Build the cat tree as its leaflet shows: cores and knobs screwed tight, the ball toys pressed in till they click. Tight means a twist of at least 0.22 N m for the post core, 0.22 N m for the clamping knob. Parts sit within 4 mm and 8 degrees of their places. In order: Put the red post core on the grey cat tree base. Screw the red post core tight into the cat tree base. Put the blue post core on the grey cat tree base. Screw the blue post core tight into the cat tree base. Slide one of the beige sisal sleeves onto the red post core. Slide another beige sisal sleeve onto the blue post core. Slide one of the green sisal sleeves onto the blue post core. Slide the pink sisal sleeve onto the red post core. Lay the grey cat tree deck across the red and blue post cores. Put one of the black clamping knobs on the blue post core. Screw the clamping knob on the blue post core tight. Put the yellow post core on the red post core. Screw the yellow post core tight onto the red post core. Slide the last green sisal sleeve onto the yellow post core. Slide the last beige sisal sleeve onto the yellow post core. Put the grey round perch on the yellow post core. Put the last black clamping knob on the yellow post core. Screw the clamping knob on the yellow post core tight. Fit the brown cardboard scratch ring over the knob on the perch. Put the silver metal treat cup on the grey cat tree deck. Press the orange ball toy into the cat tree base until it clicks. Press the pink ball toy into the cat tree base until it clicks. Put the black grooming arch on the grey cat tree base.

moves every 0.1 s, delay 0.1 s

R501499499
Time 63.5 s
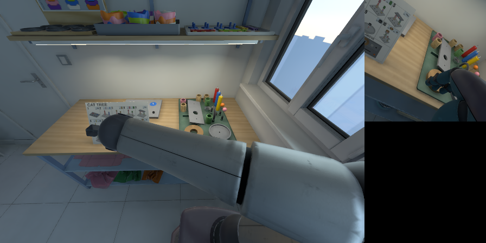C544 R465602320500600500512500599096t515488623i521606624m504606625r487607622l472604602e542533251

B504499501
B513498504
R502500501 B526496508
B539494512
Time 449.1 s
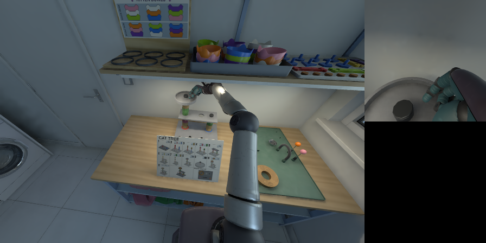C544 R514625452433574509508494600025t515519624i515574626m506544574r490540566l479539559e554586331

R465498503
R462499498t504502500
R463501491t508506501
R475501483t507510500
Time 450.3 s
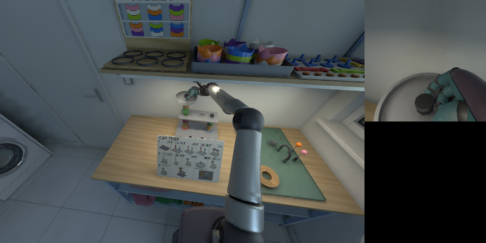C544 R510625444433574510508494600030t516519624i515583626m506544574r490540566l479539559e558576325

R514499512i500496500
Ri500501500
hold
hold
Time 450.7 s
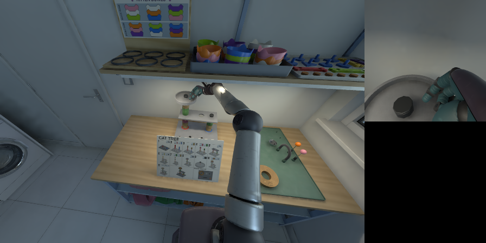C544 R516625448433574510508494600025t515519624i515574625m506544574r490540566l479539559e559581327

hold
hold
R497499508
R491499516
R481499517
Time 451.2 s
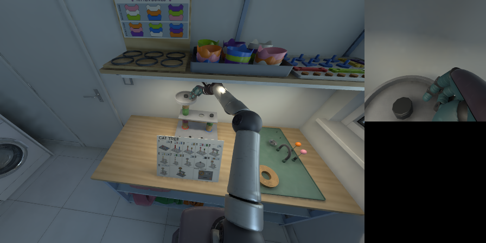C544 R515624450433574510508494600026t515519624i515575625m506544574r490540566l479539559e557583330

R472500512
R466499505
R462499500501499500500
R461502493t507505500
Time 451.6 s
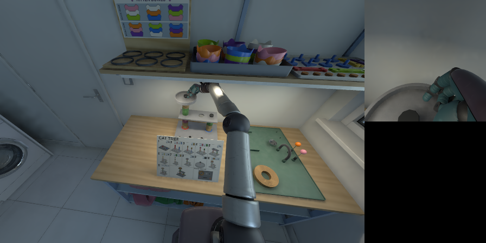C544 R510624454434574510508494600030t509514624i515575625m506544574r490540566l479539559e551588332

R469502486t508511500
R487500476t504508500
R503498470500501500500t500502500
R517500474t498499500
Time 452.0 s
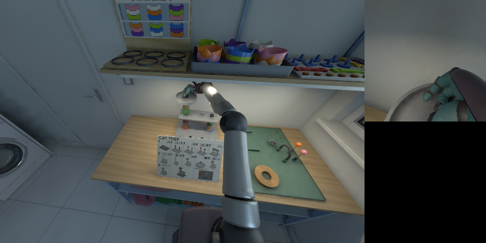C544 R500624450434574510507493600024t517521624i515575625m506544574r490540566l479539559e551580328

R528501483
R535499491
R539499496
R538498504i499492499
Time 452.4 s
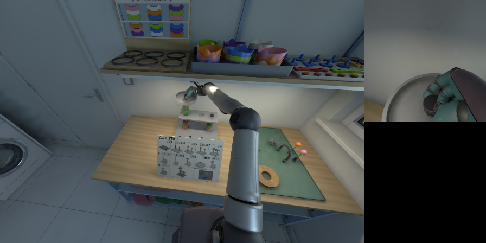C544 R507625445434574510507493600030t515519624i516583626m506544574r490540567l479539559e558576325

R530497512i499488499
R514498522i500493500
R499501526i500499500
R484501520i500502500
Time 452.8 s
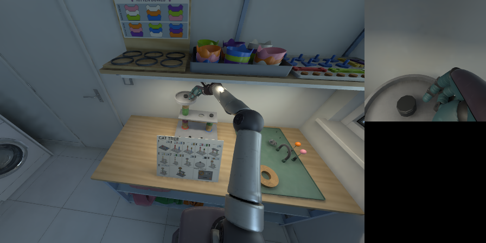C544 R515624449434574510507494600025t515519624i515573625m506544574r490540566l479539559e556583330

R473500511i500502500
R466498504
R463498500
R462501493t507504500
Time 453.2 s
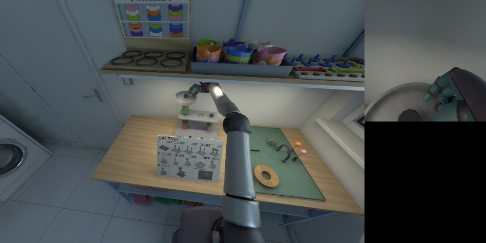C544 R508624454434574509507494600032t508513624i515575625m506544574r490540567l479539559e549588333

R469502486t508510500
R487500478t505508500
R503498473t500502500
R517500477t499499500
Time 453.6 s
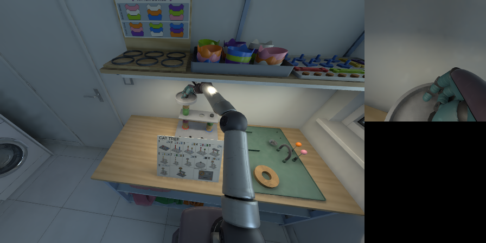C544 R500624450434574510507493600024t517520624i515575625m506544574r490540566l479539559e550580329

R528500484
R535499491t499499500
R538499495
R537499503i499493499
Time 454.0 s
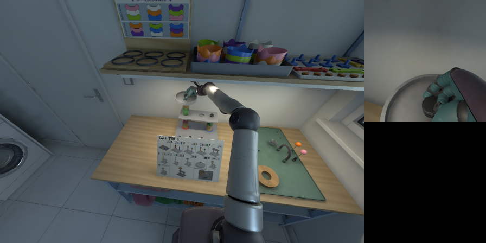C544 R507625445434574510507493600029t515519624i515582626m506544574r490540566l479539559e557576325

R529498511i500490499
R514498519
R499500523i500500501
R484500518
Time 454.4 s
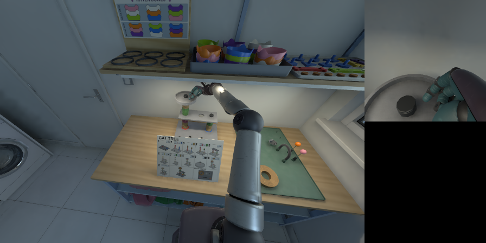C544 R515625449434574510507494600025t515519624i515573625m506544574r490540566l479539559e556583329

R473499510
R466499504
R463498500
R464501494t505505501
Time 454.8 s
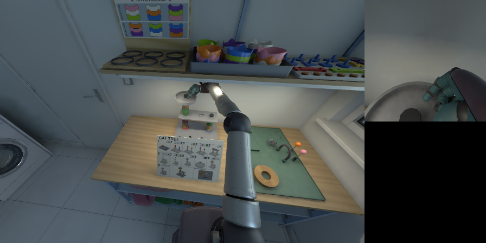C544 R508624453434574509507494600032t511513624i515575626m506544574r490540566l479539559e549587332

R472501488t505509500
R488499479
R503497474t500501500
R517499477t499499500e525480486
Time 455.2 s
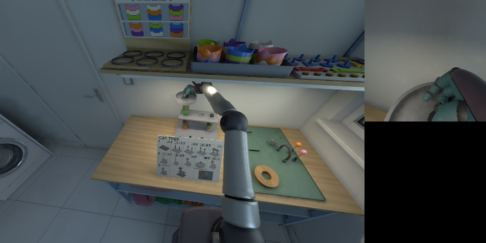C544 R500624449434574510507493600024t516520624i515575626m506544574r490540566l479539559e550580329

R528500485e527490490
R535499492e526497494
R538499496i500498499
R537499503
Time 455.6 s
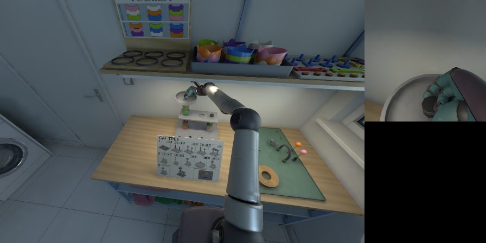C544 R507625445434574510507493600029t515519624i515582626m506544574r490540566l479539559e558577325

R529498511i500490499
R513499519
R499500523i500499500
R484500518i500501500
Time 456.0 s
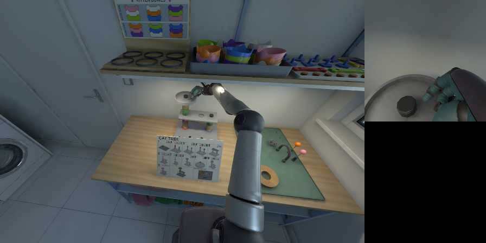C544 R515625449434574510507494600025t515519624i515573625m506544574r490540566l479539559e557584329

R473499510i500502500
R466499504
R463499500
R464501494t506505500
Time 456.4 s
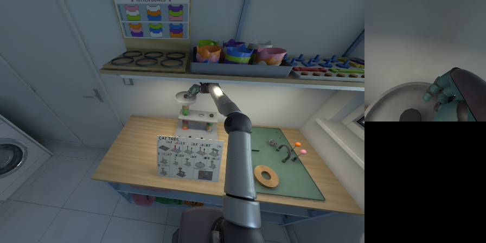C544 R508625453434574509507494600032t510513624i515575625m506544574r490540566l479539559e550587333

R471501488t506509500
R488499479
R503498474t500501500
R517500477t499499500
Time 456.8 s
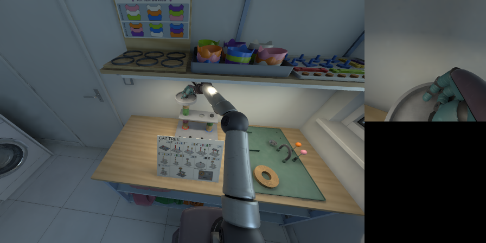C544 R500625450434574510507493600025t516520624i515575625m506544574r490540566l479539559e550583330

R528500485
R535499492
R538499496
R538498503i499493499
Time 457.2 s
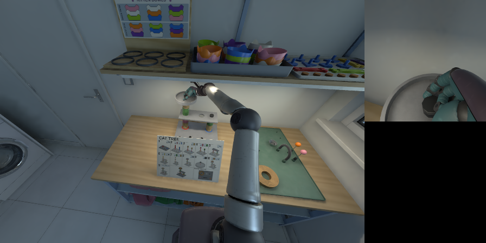C544 R507625445434574510507493600029t515519624i516582626m506544574r490540566l479539559e558577326

R530498511i499490499
R514498519
R498500523i500499500
R483501518i500501500
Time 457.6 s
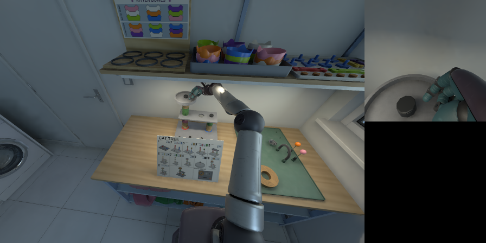C544 R515625449434574510507494600025t515519624i515573625m506544574r490540566l479539559e557583329

R472499510
R466499504
R463499500
R464501495
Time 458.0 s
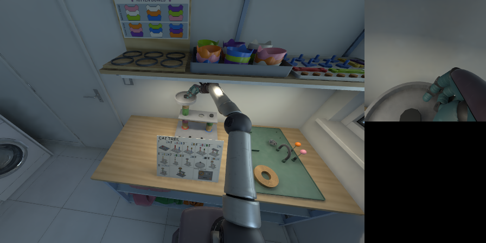C544 R508625453434574509507494600032t511512624i515574625m506544574r490540566l479539559e550587333

R472501488t505509500
R488499478
R504497473t500501500
R517499477t499499500
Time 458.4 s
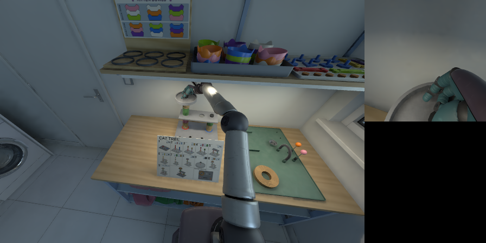C544 R500625449434574510507493600024t516520624i515574625m506544574r490540566l479539559e552580329

R528500485
R535499492
R539500496i500499500
R538499503i500493500
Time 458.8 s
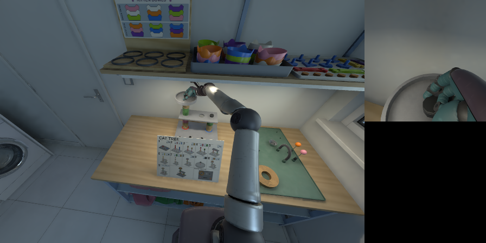C544 R507625445434574510507493600029t515519624i515582625m506544574r490540566l479539559e559577325

R530498510i500490500
R517498511
R508500508i500499500
Ri500501500
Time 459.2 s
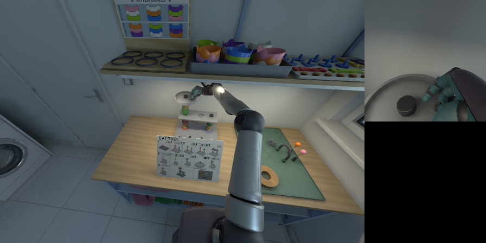C544 R515625448434574510507494600025t515519624i515573625m506544574r490540566l479539559e559581328

hold
hold
R501499499
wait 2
R496499507
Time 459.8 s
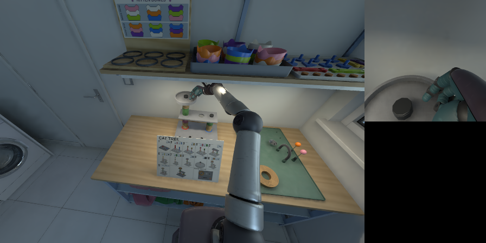C544 R516625449434574510507493600025t515519624i515574625m506544574r490540566l479539559e559582328

R491499513
R480500514
R472499510
R465499504
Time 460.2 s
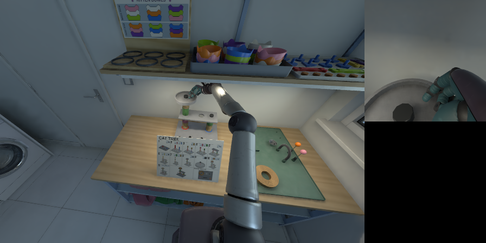C544 R512625452434574509507494600025t515519624i515574625m506544574r490540566l479539559e554587331

R463498500
R464501494t505506500
R472501488t506509500
R488499479t503505500
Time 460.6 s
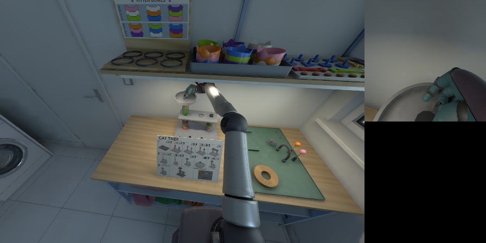C544 R502625453434574509507494600027t515517624i515574625m506544574r490540566l479539559e549585332

R504497474t500501500
R518499477t499499500
R528500485
R535499491t499499500
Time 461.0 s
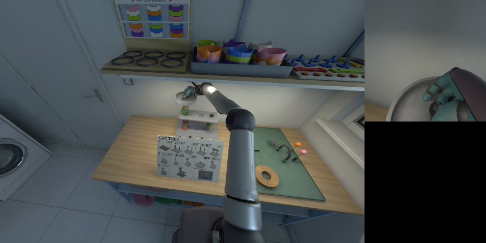C544 R502625446434574510508493599025t516519624i515574625m506544574r490540566l479539559e555577327

R538499496
R538499503
R530498511i499490499
R513499519
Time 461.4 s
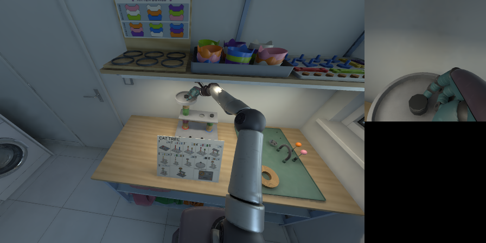C544 R513625446434574510507493600026t515519624i515576626m506544574r490540566l479539559e560579326

R498500523i500499500
R483501518i500501500
R473499510
R466498504
